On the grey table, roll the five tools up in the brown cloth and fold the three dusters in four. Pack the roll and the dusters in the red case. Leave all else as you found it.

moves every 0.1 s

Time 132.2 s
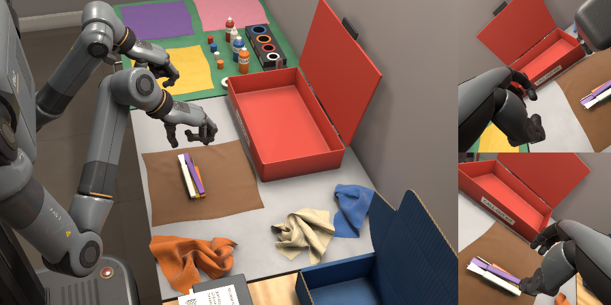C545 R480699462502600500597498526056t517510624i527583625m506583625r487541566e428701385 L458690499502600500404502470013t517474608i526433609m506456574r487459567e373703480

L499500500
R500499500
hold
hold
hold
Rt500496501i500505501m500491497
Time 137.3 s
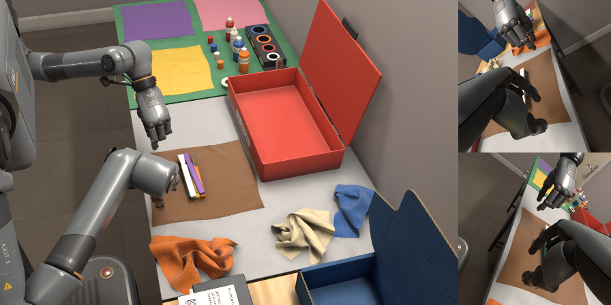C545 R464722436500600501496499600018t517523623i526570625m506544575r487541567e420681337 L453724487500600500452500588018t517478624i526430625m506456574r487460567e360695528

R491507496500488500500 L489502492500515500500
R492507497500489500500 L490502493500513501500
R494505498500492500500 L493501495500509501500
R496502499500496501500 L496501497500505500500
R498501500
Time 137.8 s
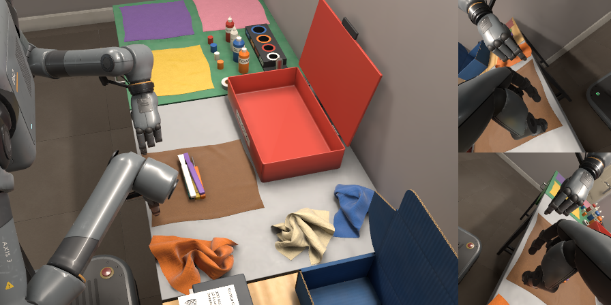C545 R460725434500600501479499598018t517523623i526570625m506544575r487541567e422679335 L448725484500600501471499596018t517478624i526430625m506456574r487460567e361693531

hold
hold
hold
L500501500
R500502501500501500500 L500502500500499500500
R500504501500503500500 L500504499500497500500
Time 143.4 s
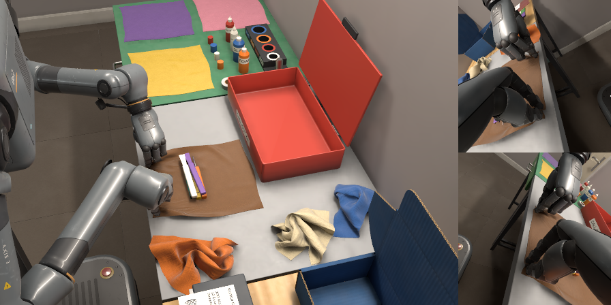C545 R459736440500600499502501600000t515536624i524549624m506544572r487541564e415686341 L450736479500600501449499586000t515459624i524447626m506456572r487460564e356696524

Rm500500497r500500497 Li499514495m500500497r500500497
Rm500500497r500500497 Lm500500497r500500497
Rm500500497r500500497 Lm500500497r500500497
Rm500500497 Lm500500497r500500497
R500502500m500500497r500501497 L499503501m500500497
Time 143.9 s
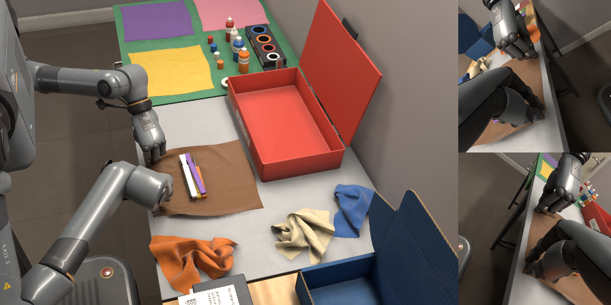C545 R459736440500600499502501600000t515537624i524550625m506544567r487541559e415686341 L450736479500600501449499586000t514460624i524448625m506456567r487460560e356696524

R500501500m500500497 L499502501m500500497r500499498
R499499499 L498500501
R497497499m500501498r500501499 L496497500m500499498r500499499
R496495499 L494494499r500499499
R494494498 L493493498r500499499
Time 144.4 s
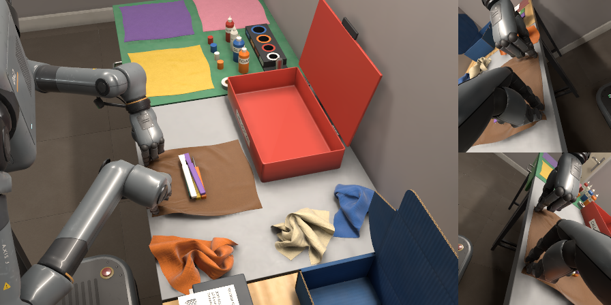C545 R458735439500600499502501600000t515537624i524550625m506545563r486542557e414686340 L449735479499600501449499586000t514460624i524448625m506455564r487458557e355696524

R493494498 L492494498r500499499
R493495498 L491495498
R493495498 L491496498
R493497499 L492498498
R494498499 L494499498
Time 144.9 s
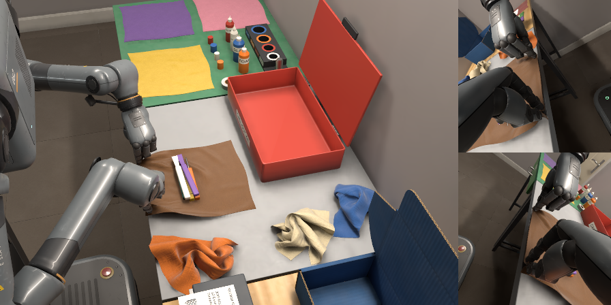C545 R455732438500600499502501600000t515537624i524550625m506545563r486543557e412684338 L444732478500600501449499586000t514460624i524448625m506455563r486457556e351695524

L496500499
R499500500 L498500500
R499500500
hold
hold
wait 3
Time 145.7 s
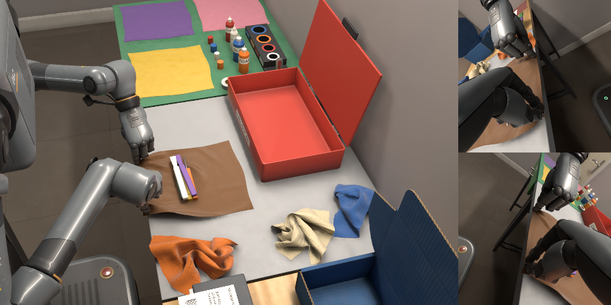C545 R453732438500600499502501600000t515537624i524550625m506545563r486543557e411684338 L443732478499600501449499586000t514460624i524448625m506455563r486457556e350694524

R501499500 L501498500
R503496501500500501500 L502496500500500501500
R505493501499500503500 L505493501499500503500
R508491502499500504500 L507491502499500504500
R510489502499500505500 L510489502499500505500
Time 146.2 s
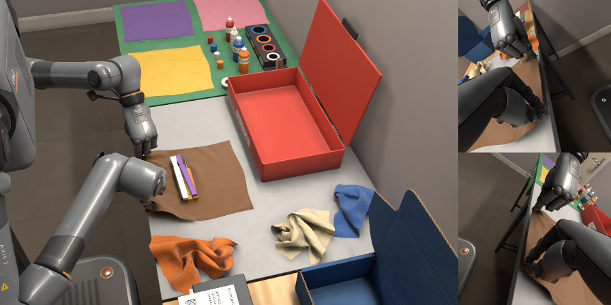C545 R456728439495600498501502600000t515537624i524550625m506545563r486543557e415684339 L446729478495600500449497586000t514460624i524448625m506455563r486457556e354695525

R511487503499500506500 L511488503499500506500
R513487503499500506500 L513488504498500506500
R513489503498500506500 L514488503498500507500
R514490504498500507500 L514489503498500507500e527504499
R515490504498500508500 L514490504498500507500e527503498
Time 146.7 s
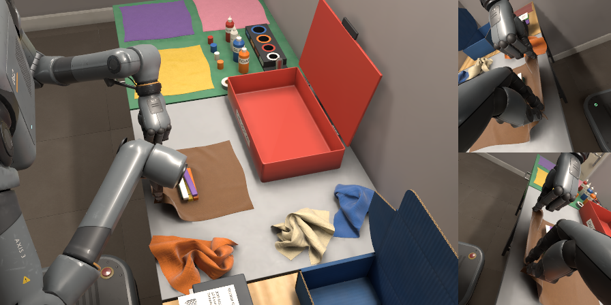C545 R463722440483598495501505600000t515537624i524550625m506545563r486543557e426685343 L452722480483598496450494586000t514460624i524448625m506455563r486457556e368697526

R516491503498500508500 L515492504498500508500
R516493504499500507500 L517494504499500508500
R517495505499500508500 L518495504499500508500
R518497504498500508500 L517497504498500508500
R518498504498500508500 L517498504498500508500
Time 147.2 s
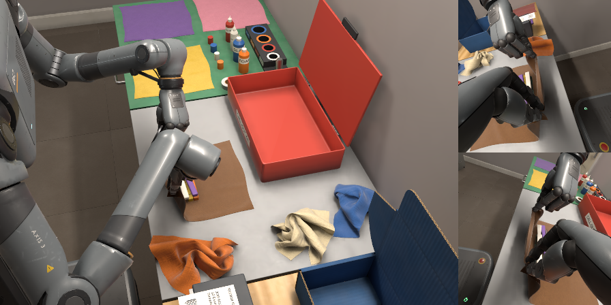C545 R472719442468594491500509600000t515537624i524550625m506545563r486543557e438685350 L461719482467594493451489587000t514460624i524448625m506455563r486457556e383696527

R518499504498500508500 L518499505498500508500
R517500504498500508500 L518500505498500507500
R517502505498500508500 L517502504498500507500
R517505504498500507500 L517505504498500507500e523491502
R516507504498500507500 L516508504498500507500e522488507
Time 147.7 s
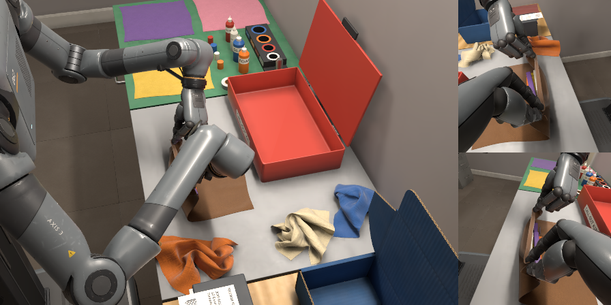C545 R481720445454588487498513599000t515537624i524550625m506545563r486543557e447684359 L471720484454588489453486587000t514460624i524448625m506455563r486457556e397693527

R515509504498500507500 L515509504498500507500e520489505
R514510504499500507500 L514510504499500507500
R513512503499500506500 L513512503499500506500
R512513503498500506500 L512513503498499506500
R511514502498500506500 L511514503498499506500
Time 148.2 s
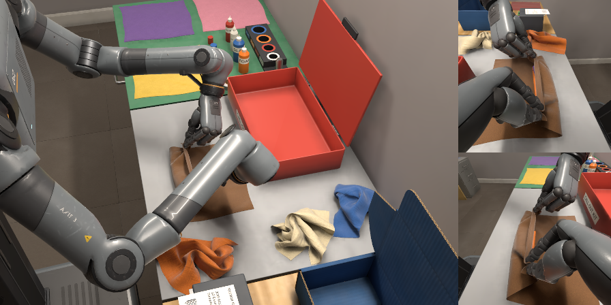C545 R488726447443581484496516599000t515537624i524550625m506545563r486543557e454682368 L477727486442580486455483588000t514460624i524448625m506455563r486457556e408688526

R509515502499500505500 L509515502499500505500
R507514502499500503500 L507514502500500503500
R505512501499500502500 L505512501500500502500
R502509500500501502500 L502508501500500502500
R501505501 L501505500
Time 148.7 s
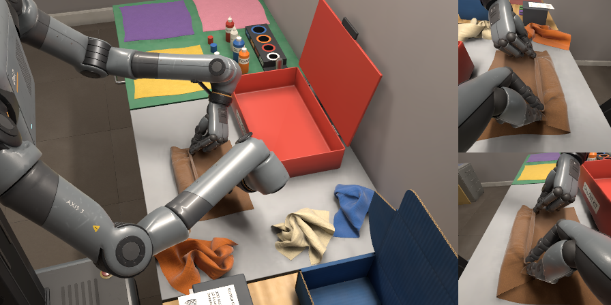C545 R491733447438577484495517598000t515537624i524550625m506545563r486543557e457682374 L480733487437577485456481588000t514460624i524448625m506455563r486457556e414686523

R500502500500500500500 L500502500500500500500
R500500500
hold
L500500500
L500501500
R500502500 L500502500
